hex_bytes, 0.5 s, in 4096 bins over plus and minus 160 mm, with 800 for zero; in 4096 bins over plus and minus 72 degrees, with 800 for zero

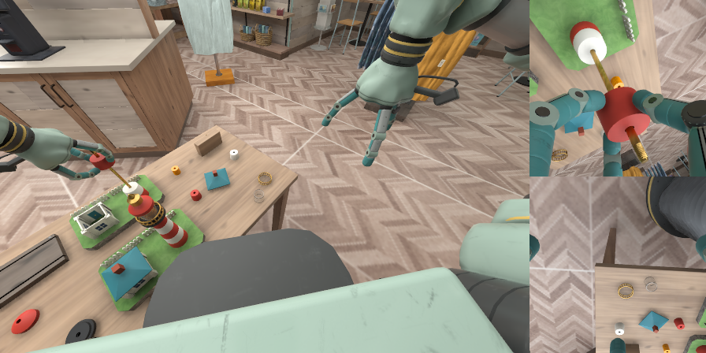R 217 257 324, 0 100 0, -92 0 -39, 142, tips 0 -82 147, 71 41 147, -71 41 147. L -477 368 338, 6 90 43, -86 -17 48, 37, tips 0 24 147, 19 -11 147, -26 -22 149. Base. Camera 1339, 0 79 62, 100 0 0

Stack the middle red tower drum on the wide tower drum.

80080080080080080000080080080080080080080080080098175AB5E800800800D74800800800800800800800800800800800800
